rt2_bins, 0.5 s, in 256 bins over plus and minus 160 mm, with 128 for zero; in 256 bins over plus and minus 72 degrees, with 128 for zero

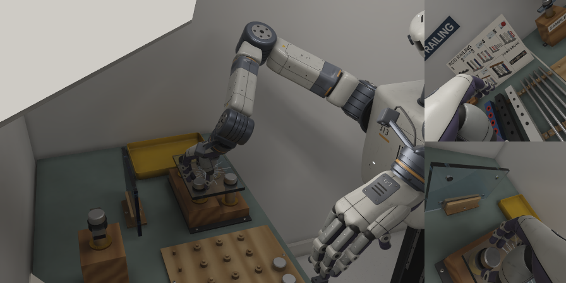R 550 -219 928, 0 0 -100, 52 -85 0, 43, tips 15 18 124, 24 75 125, 6 76 126, -10 41 65, -22 39 59. L 459 306 1137, 0 0 -100, -100 0 0, 96, tips 15 12 123, 21 -106 124, 4 -106 125, -13 -107 122, -28 -104 102. Base. Camera 798 692 1596, -26 -83 -50, -96 30 0

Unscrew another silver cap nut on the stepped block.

0 128 128 128 128 128 37 174 128 133 128 128 121 128 128 121 127 128 128 128 128 128 128 128 128 128 128 128 128 0 128 128 128 128 128 128 128 128 128 128 128 128 128 128 128 128 128 128
